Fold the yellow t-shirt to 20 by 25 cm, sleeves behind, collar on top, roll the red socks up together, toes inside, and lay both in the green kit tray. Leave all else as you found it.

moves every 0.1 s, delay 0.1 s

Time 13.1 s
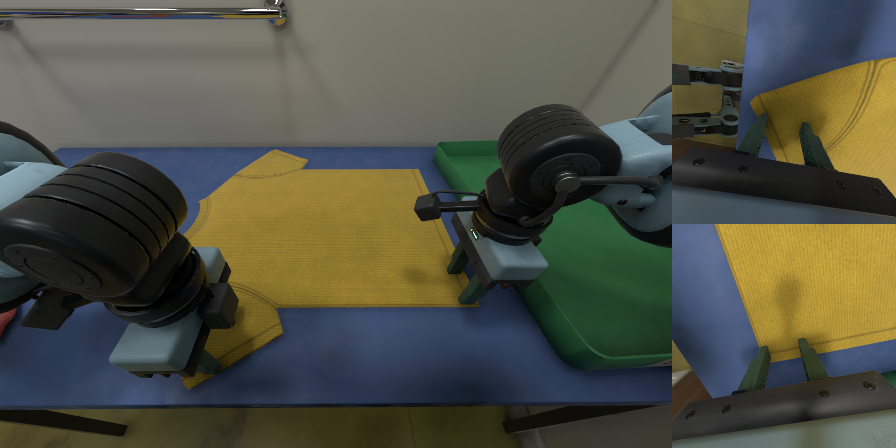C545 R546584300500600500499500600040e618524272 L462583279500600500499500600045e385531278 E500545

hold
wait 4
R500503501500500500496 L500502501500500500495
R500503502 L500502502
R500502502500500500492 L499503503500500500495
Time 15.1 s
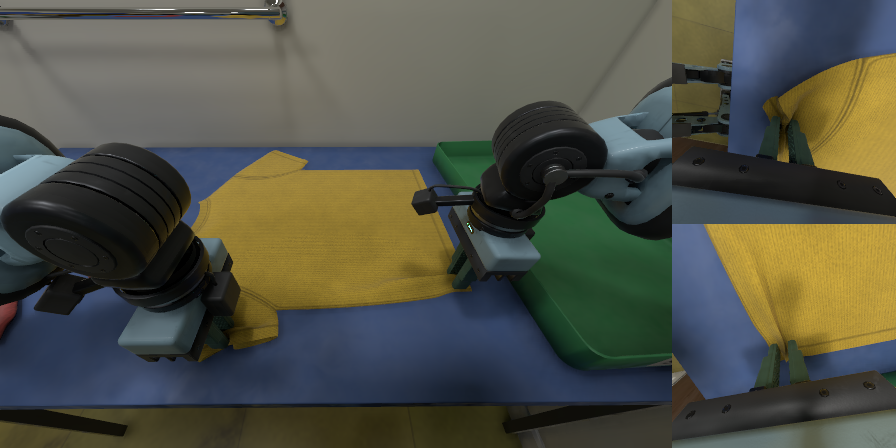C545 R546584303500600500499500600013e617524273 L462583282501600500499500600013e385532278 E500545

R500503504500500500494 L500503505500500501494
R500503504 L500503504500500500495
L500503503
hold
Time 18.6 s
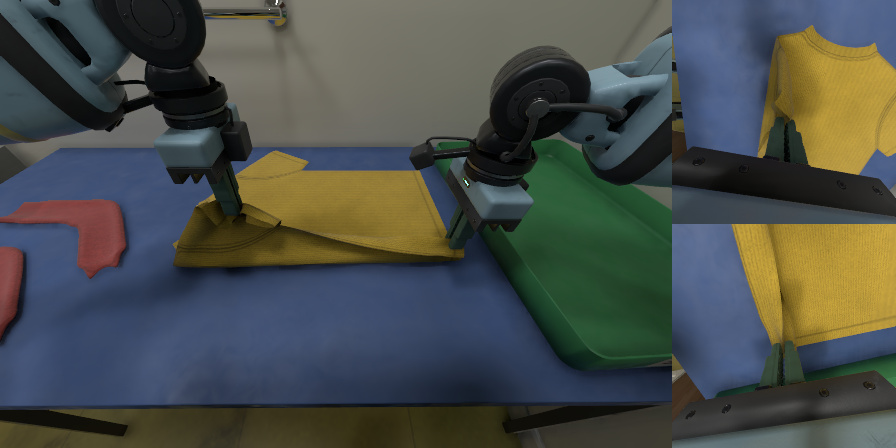C545 R546576315500600499499501600005e613522276 L462560319500600499500501600003e396524283 E500545

R500503507 L500511522e508503505
R500504506 L499514521e507502504
R500505505 L500514519e506506504
R500504505 L500515516e507507505
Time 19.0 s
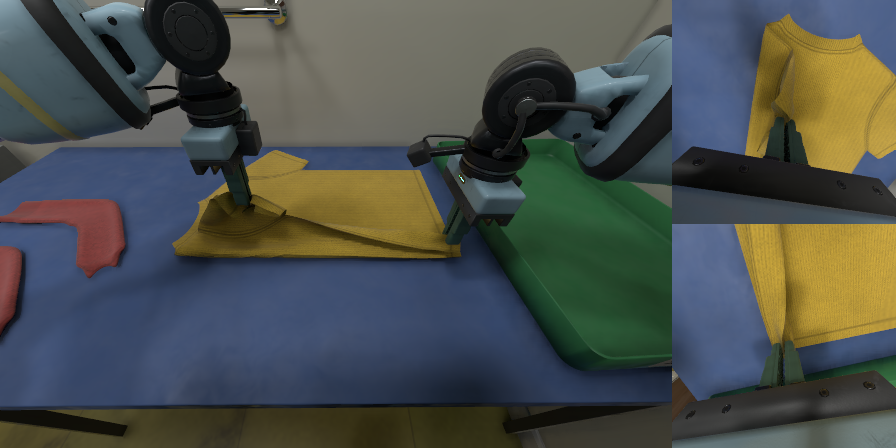C545 R546577317500600499499501600005e612522277 L461564329499600500500500600003e400525286 E500545

R500505505500501500500 L500516514
R500505504 L500516512
R500506503 L500517510
R500505502 L500515508
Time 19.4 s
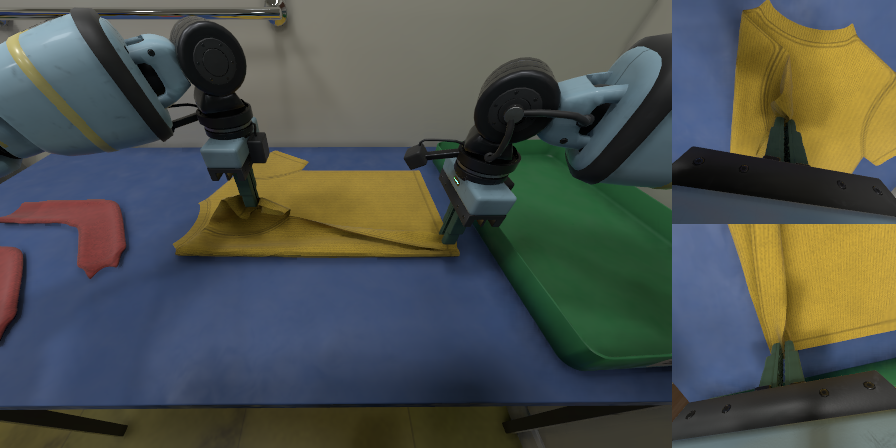C545 R546579319500600499500501600005e611523278 L462571335499600500499500600003e403529288 E500545

R500505502 L500514507
R500504502 L500513505
R500504501 L500512504
R500504501 L500510503
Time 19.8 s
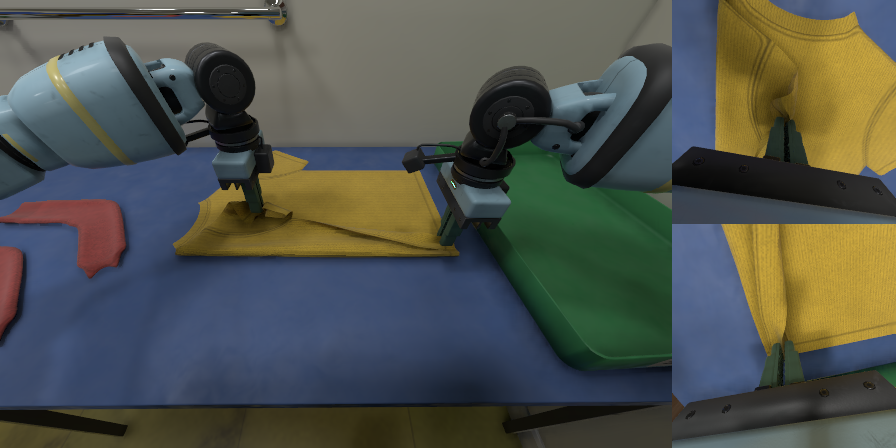C545 R546581320500600499500501600005e611524278 L462577338499600500500500600003e404532289 E500545

L500508502
R501502500
hold
hold
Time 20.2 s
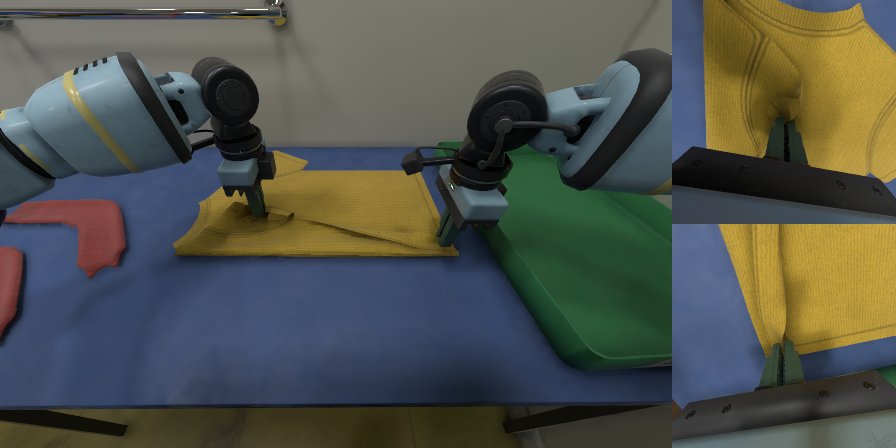C545 R546582321500600500500500600005e611525278 L462580339500600500499500600003e404534289 E500545

L499501500
R500500501500500500511 L499501501500500500513
R500500504 L500501504
R500500507500500500525 L500500507500500500521
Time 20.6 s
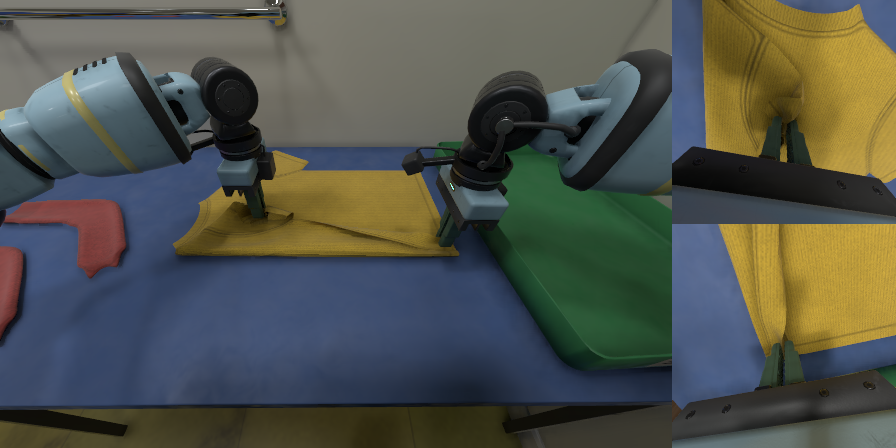C545 R546582321500600500500500600005e611525278 L461581340500600500499500600016e404534289 E500545

R500500509 L500500508
R500500509500500500535e495496502 L500500508500500500510
R500500507e495497503 L501500507
R499499506 L500500507
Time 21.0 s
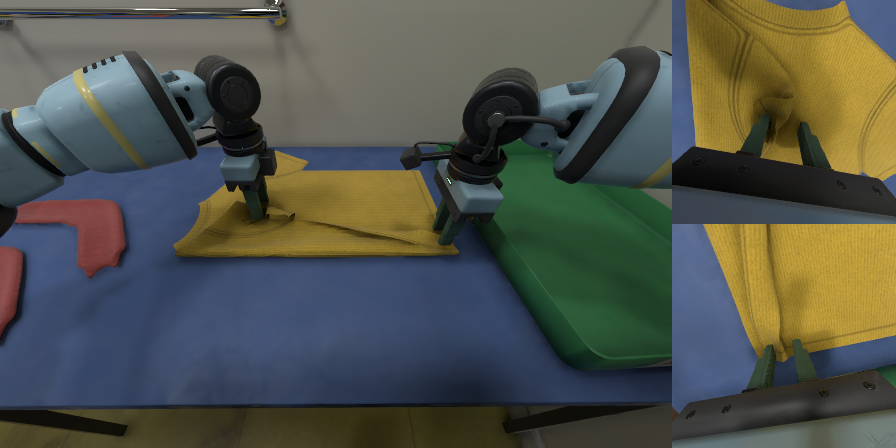C545 R547582324500600499500501600032e609524279 L461580343500600500499500600040e406534290 E500545

R499499507 L500500508
R500500508 L500501509
R500500508 L500500509
R500500508 L500500509
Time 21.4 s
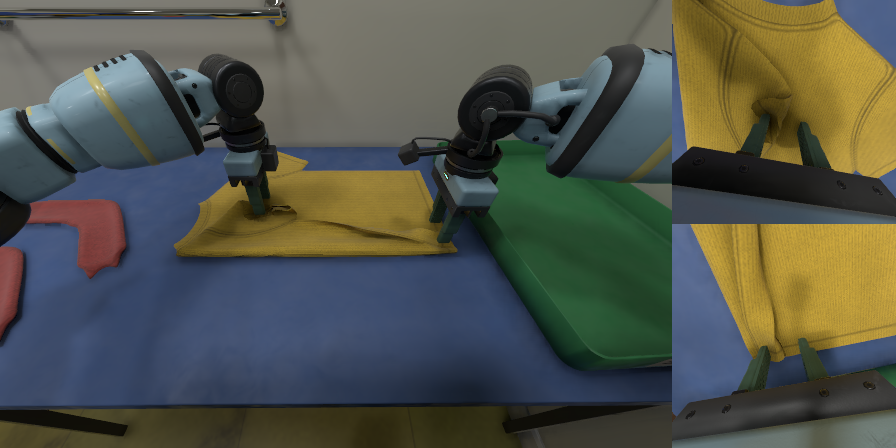C545 R546582327500600499500501600040e608525281 L461581346500600500499500600040e409534291 E500545

R500499508 L500500509
R500500508 L500500509
R500500508 L500500510
R500500508 L500500510
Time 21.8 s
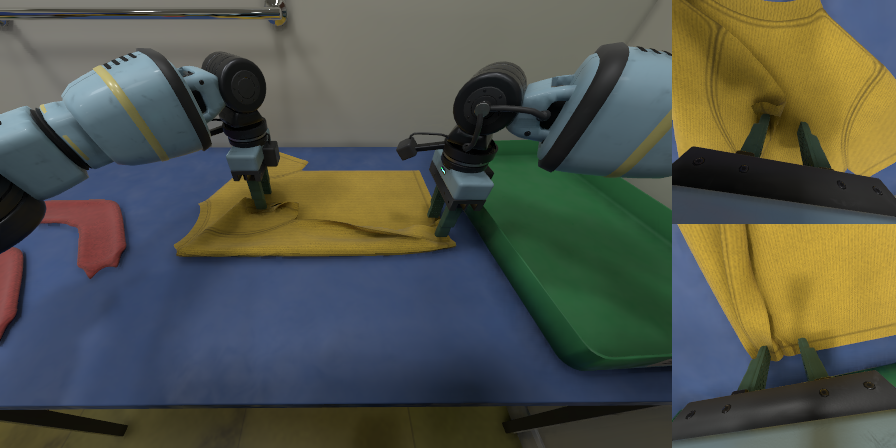C545 R546582331500600499500501600040e606525282 L461581350500600500500500600040e412534292 E500545

R500500508 L500500509
R500500508 L499500509
R500500508 L500501509
R500500508 L500501509
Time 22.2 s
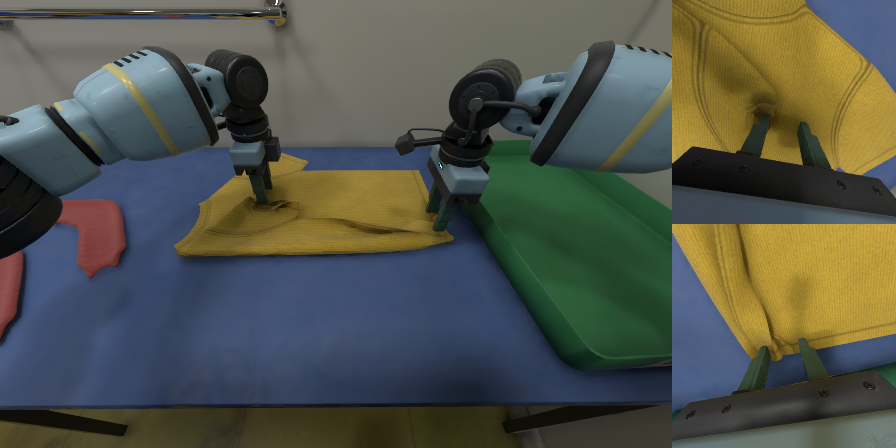C545 R546582334500600499500501600040e604525283 L461581354500600500499500600040e415534293 E500545

R500501509 L500500510
R499500508 L500499510
R500498508 L500498509
R500495508 L500496509
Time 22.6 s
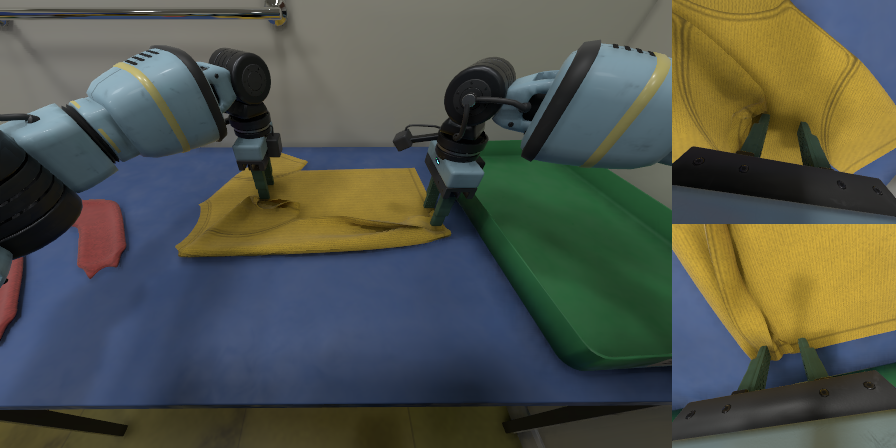C545 R546582338500600499500501600040e602526284 L461581358500600500499500600040e420534294 E500545

R500493508 L500492509
R500490508 L500490510
R500488508 L500488510
R500486507 L500486509
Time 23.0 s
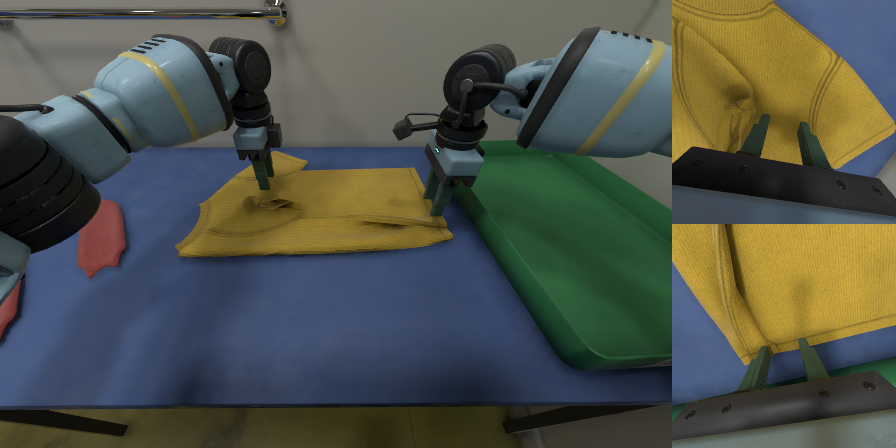C545 R546578341500600499500501600040e599525285 L461577362500600500499500600040e425533295 E500545

R500485504 L500484505
R499485501 L500485502
R499490500 L500490501
hold
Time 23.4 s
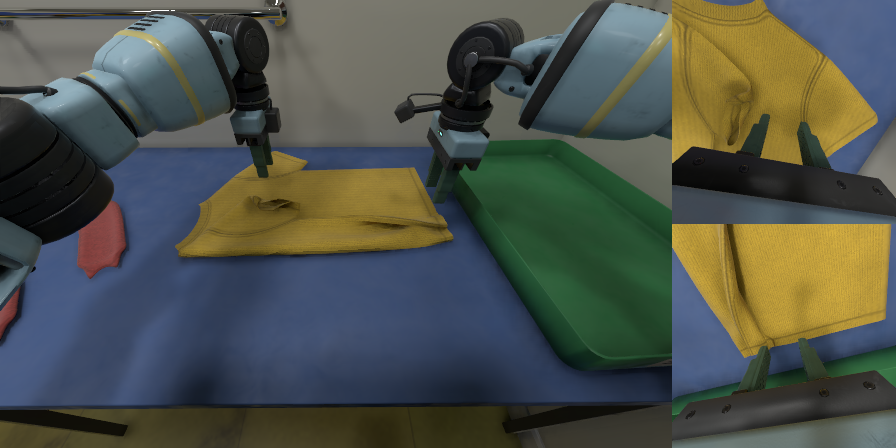C545 R546572343500600500500500600040e597522286 L461571364500600500499500600040e431530295 E500545

hold
hold
hold
R500500497500500500497 L496501490e479497498
R501500493500500500495 L492501480500500500496
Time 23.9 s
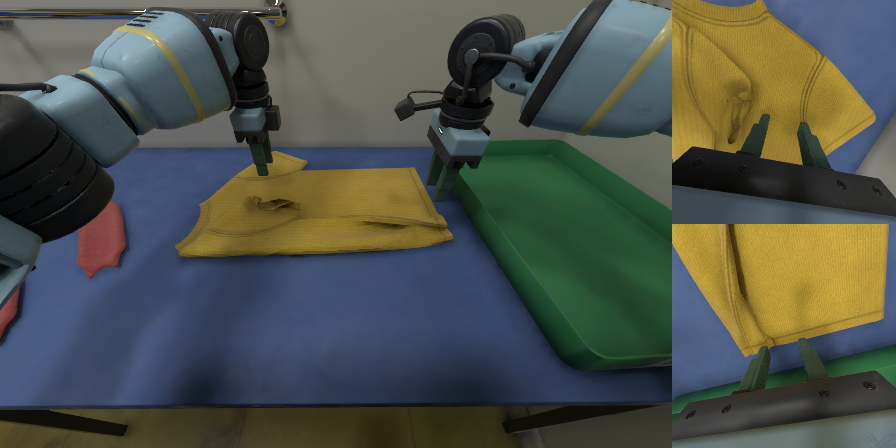C545 R546572343500600500500500600040e597522286 L461571364500600500500500600040e431529295 E500545

R500500490e507496495 L488500472
R500501489500499500497 L488500468500500500497
R500502488 L487501464
R500503487500500500497 L487502463499500499497
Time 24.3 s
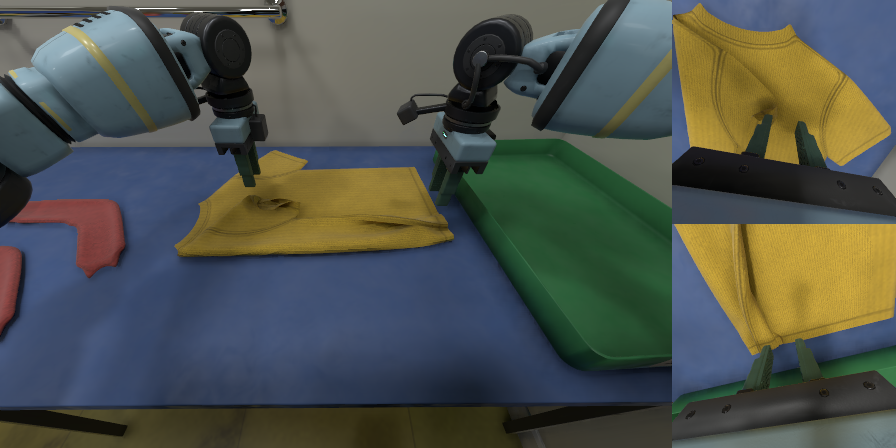C545 R546572338500600500499500600032e600520284 L456570352499600501500499600033e413528291 E500545

R500504487 L486503463499500499500e462501484
R501504488499500500496 L486504464499500500496
R500505490499500500500 L488504466
R500506491 L489505469499500500497
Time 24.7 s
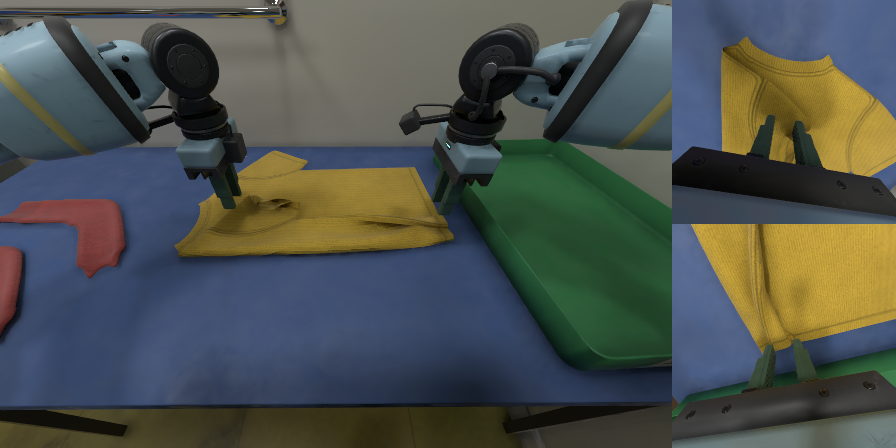C545 R546574333500600499499501600025e603521282 L451572336499600500500500600026e397529285 E500545

R500506493 L490505473
R500506494 L491506476
R500507495 L493507481
R500507496501500500497 L494509484
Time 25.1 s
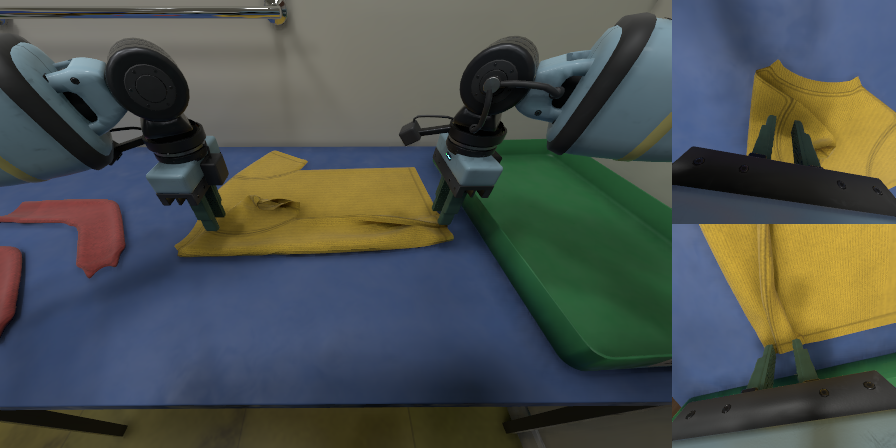C545 R546576330500600499499501600025e605522281 L446574325499600500499500600023e387531279 E500545

R500507498 L495509488500500499500
R501507498 L496509490
R501507499 L497509493e494501495
R500506500500499500500 L498508495
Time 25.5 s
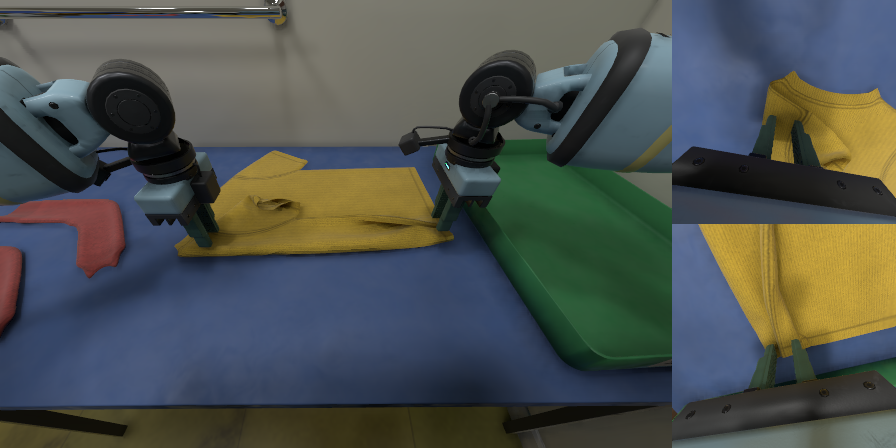C545 R547579329500600500499500600022e607523281 L445578320500600500499500600023e383534276 E500545

hold
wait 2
R500500500
R500501500 L500501500
L500502500
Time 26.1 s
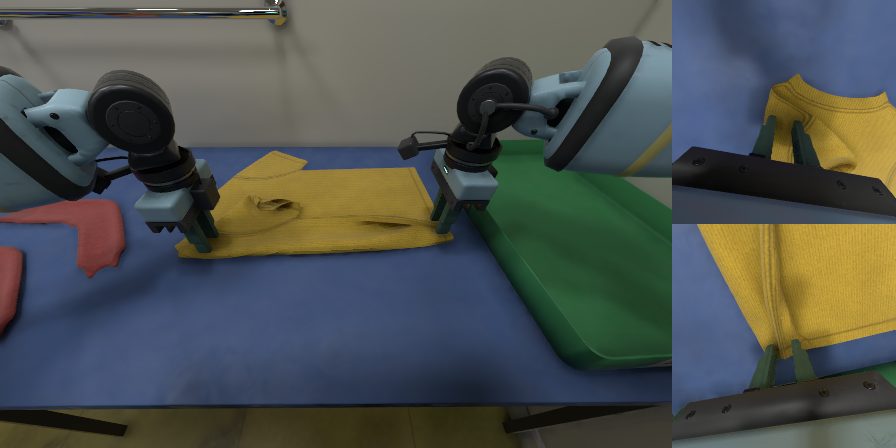C545 R546581329500600500498500600022e607524281 L444580319500600500499500600023e382534275 E500545

R500502500 L500502500
R500502500 L500502500
R500502500 L500502500
R500502500 L500502500
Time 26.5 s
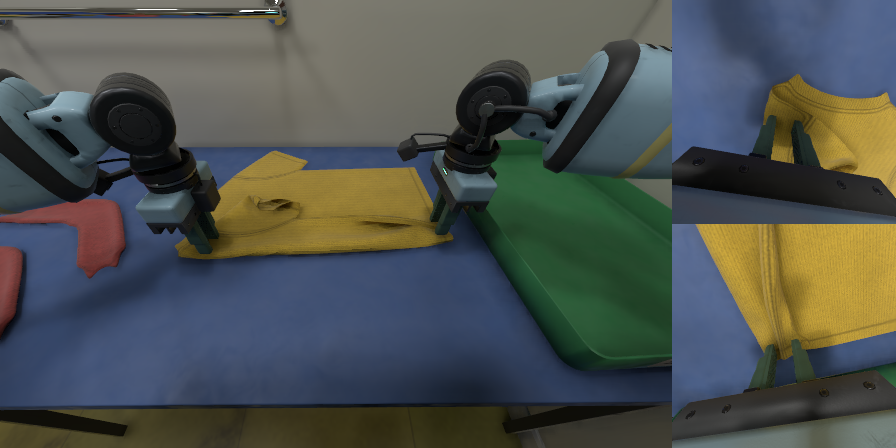C545 R546581329500600500498500600022e607524281 L444581319500600500499500600023e382534275 E500545

L500502500
R500501500 L500502500
R500502500 L500502500
hold
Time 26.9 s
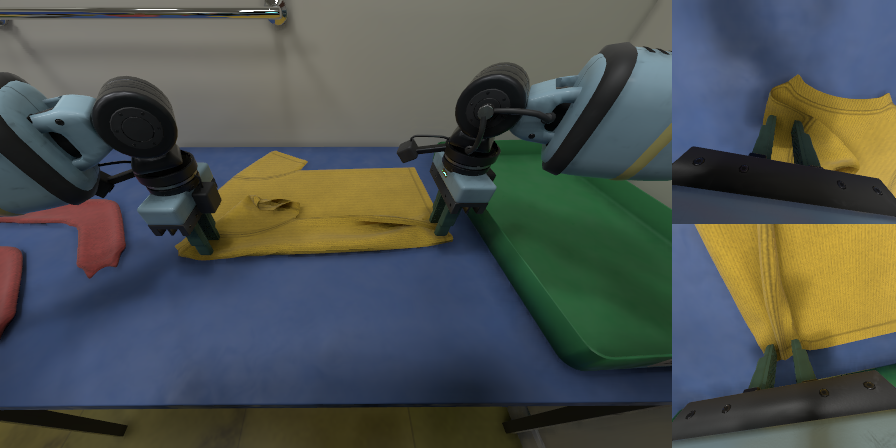C545 R546582329500600500498500600022e607525281 L444581319500600500499500600023e381535275 E500545

hold
hold
R500501500
hold
L500502500
R500501500
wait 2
R500502499 L500501499
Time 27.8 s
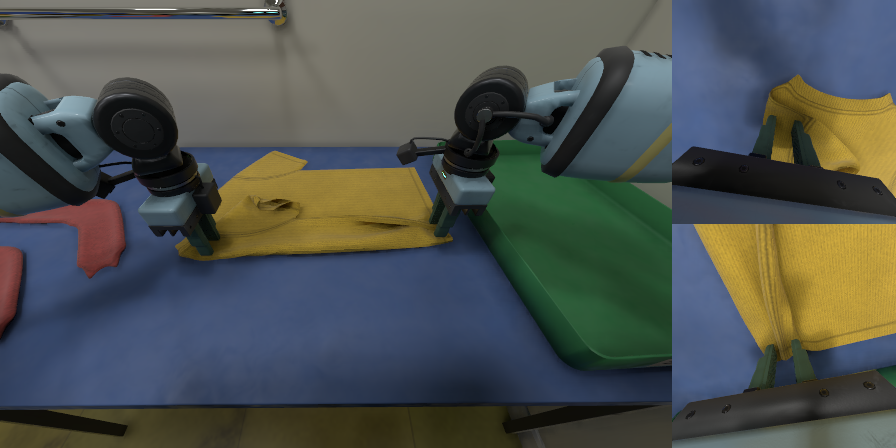C545 R546583329500600500498500600022e607525281 L444582319500600500499500600023e381535275 E500545

R500502497 L500501498
R500501495 L500501496
R500501492 L500502494
R500501490 L500501492
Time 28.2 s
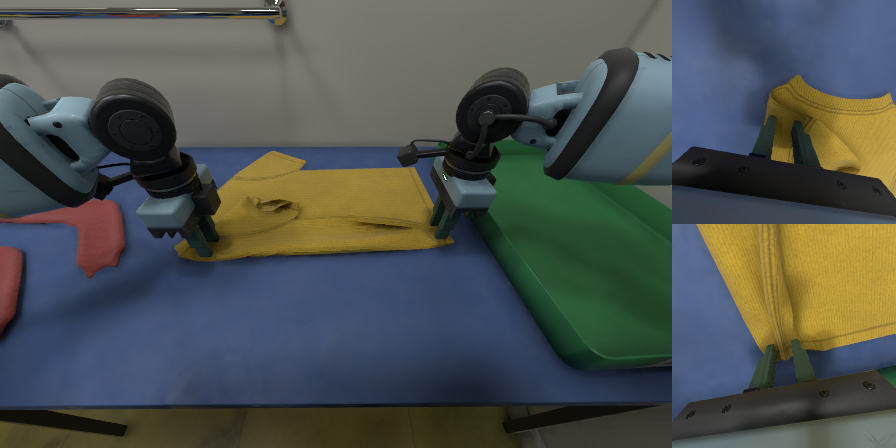C545 R546583327500600500498500600022e607525281 L444582318500600500499500600023e381535275 E500545

R500501489 L500501491
R500501487 L500502489
R501501486 L500501488
R501501484 L500501487
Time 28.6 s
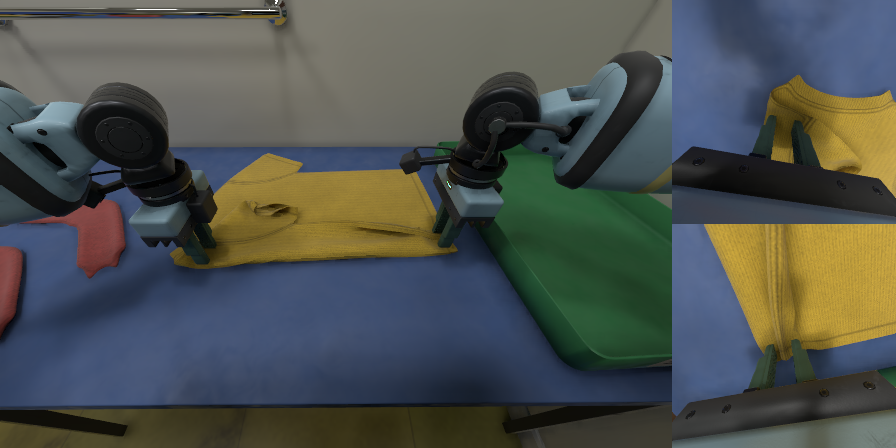C545 R546583322500600501498499600022e610525279 L444582314500600501499499600023e379535273 E500545

R500502483 L500502487
R500502482 L500502486
R500501481 L500501486
R501501481 L500502485
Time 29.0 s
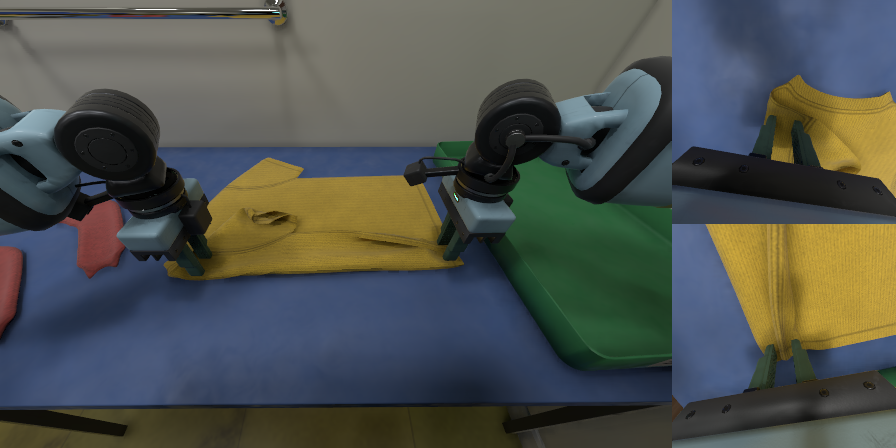C545 R546583315500600501498499600022e613525277 L444582309500600501499499600023e377535271 E500545

R500502481 L500502485
R500502480 L500501484
R500502480 L499502484
R501502480 L499502484
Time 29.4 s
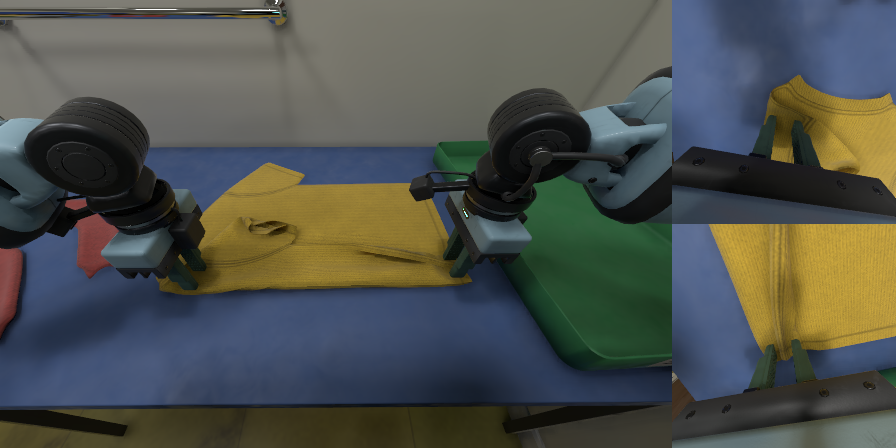C545 R547583307500600501498499600022e616525274 L444582302500600501499499600023e375536269 E500545

R501501480 L500501485
R500502480 L500502485
R500502481 L500502485
R500501483 L500501486
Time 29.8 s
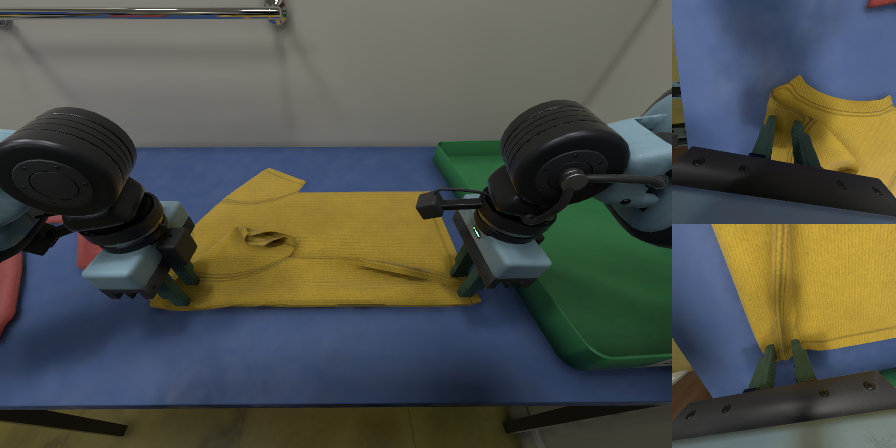C545 R547583299500600501498499600022e619525272 L444582296500600501499499600023e373536267 E500545

R500502484 L500502487
R500502485 L500502488
R501501485 L500502489
R501501487 L500502490
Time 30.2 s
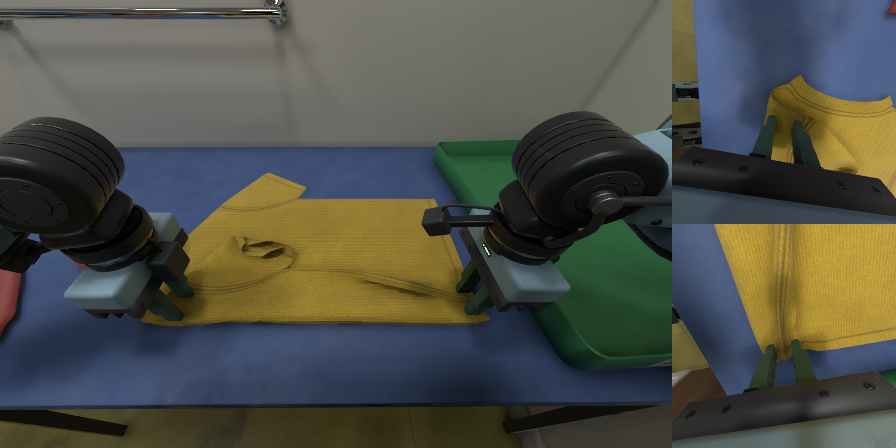C545 R547583292500600501498499600022e620526270 L444582291500600501499499600023e372536265 E500545

R500502489 L500501491
R500501491 L500502492
R500501493 L500502494
R500502496 L500501496
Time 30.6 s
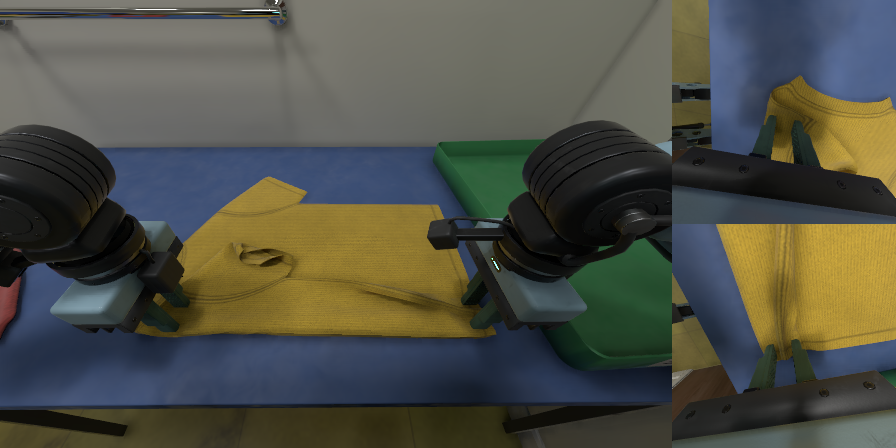C545 R547583288500600501498499600022e621526269 L444582288500600501499499600023e371536264 E500545

R500502498
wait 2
R500500500
R500499500499500500495
R500500501
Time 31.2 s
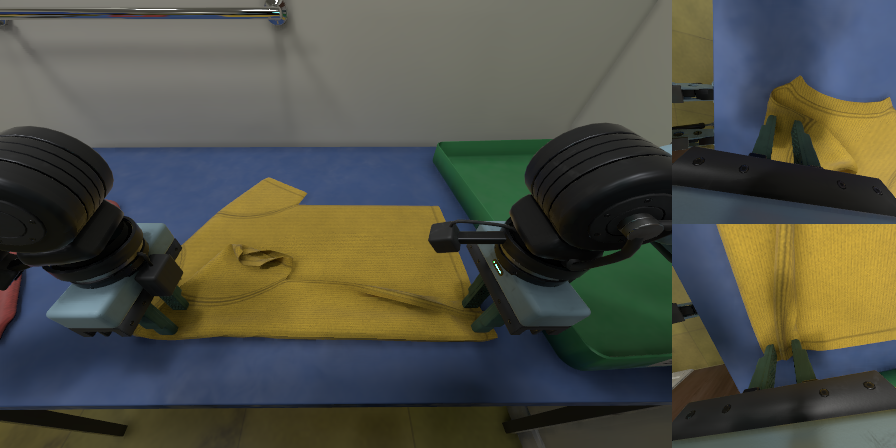C545 R547583287500600500499500600022e622526269 L444582287500600500499500600023e371536264 E500545

R500500502500500500494
R500500503
R500500503500500500494
R499501504500500500494
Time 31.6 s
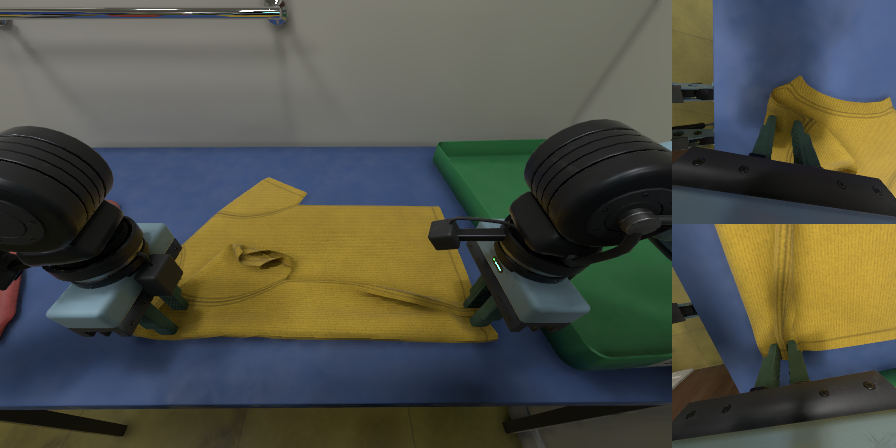C545 R547582288500600500499500600012e622526269 L444582287500600500499500600023e371536264 E500545

R499501504500500500495
hold
R500500501
hold
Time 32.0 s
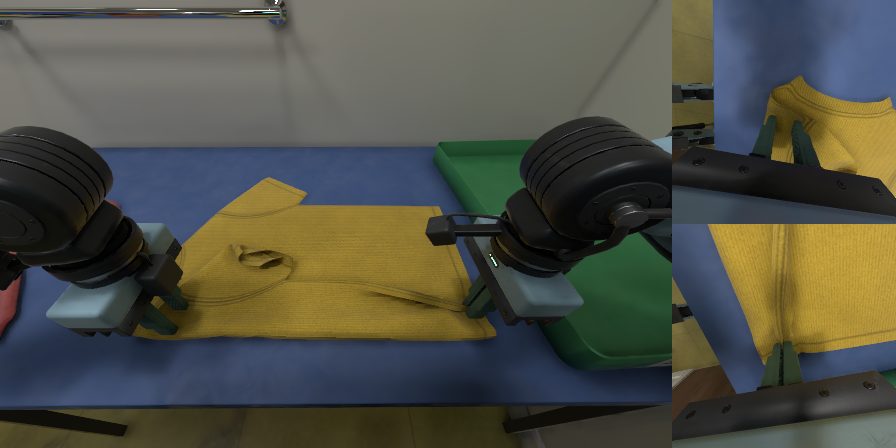C545 R547582289500600500499500600002e621526270 L444582287500600500499500600023e371536264 E500545

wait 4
R500499501498500500500
R500497501497500500500
R500496502496500500500
R500495504495500500500
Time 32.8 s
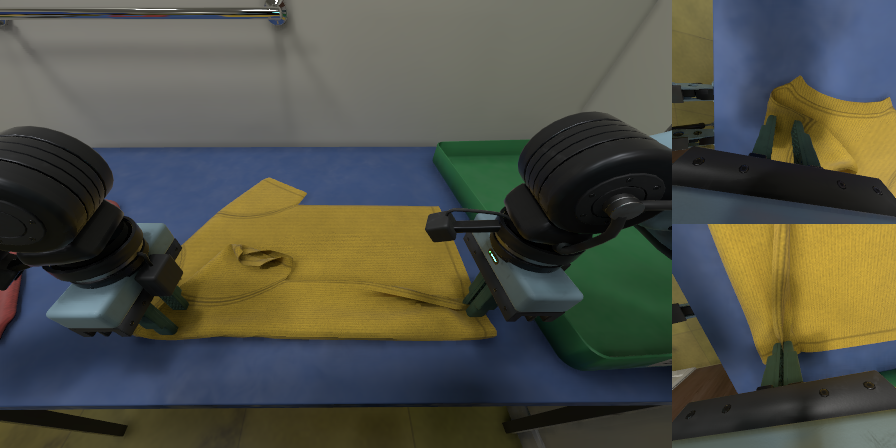C545 R547582289500600498499502600002e621526270 L444582287500600500499500600023e371536264 E500545

R500494505494500500500
R500493506493500500500
R500494508493500500500
R500496510492500500500
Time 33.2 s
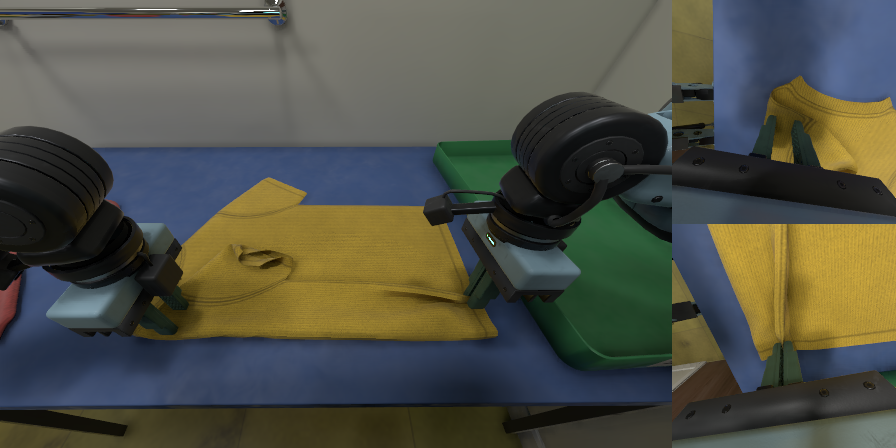C545 R547579292500599489499511599002e619525271 L444582287500600500499500600023e371536264 E500545

R500499510492500500500
R500500510492500500500
R500502509493500499500
R500503507493500499500
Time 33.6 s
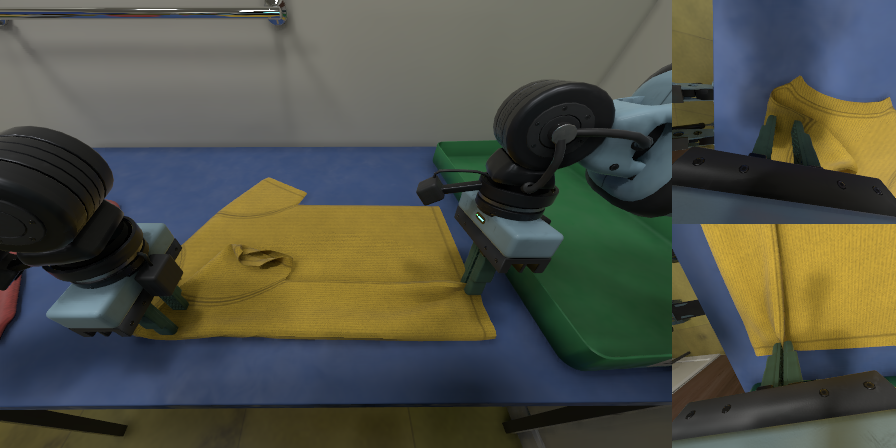C545 R547578296500597478499522597002e616526274 L444582287500600500499500600023e371536264 E500545

R500505506494500500500
R500505504494500500500
R500504503495500500500
R500503502497500500500
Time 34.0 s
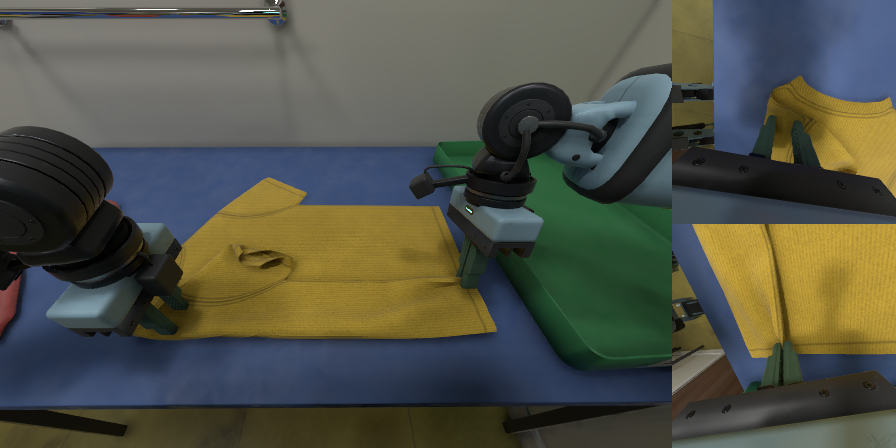C545 R547580298500595469499532595002e613528277 L444582287500600500499500600023e371536264 E500545

hold
R500501500
hold
hold
R500500500499500500521 L500498500
